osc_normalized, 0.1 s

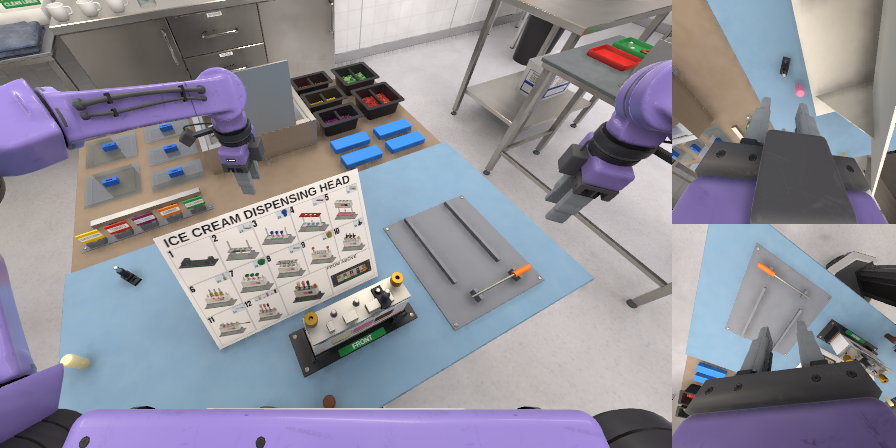R 440 -398 298, -1 1 -100, -92 38 1, 36. L 574 196 220, -1 0 -100, -100 6 1, 38. Base. Head 0 55. Camera 123 0 693, 57 0 -82, 0 -100 0

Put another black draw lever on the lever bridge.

[0.042, -0.104, -0.097, 0.003, -0.004, 0.107, 0.23, 0.000, 0.002, -0.132, 0.000, 0.000, 0.000, 0.20, 0.000, 0.000, 0.000, 0.000, 0.000]
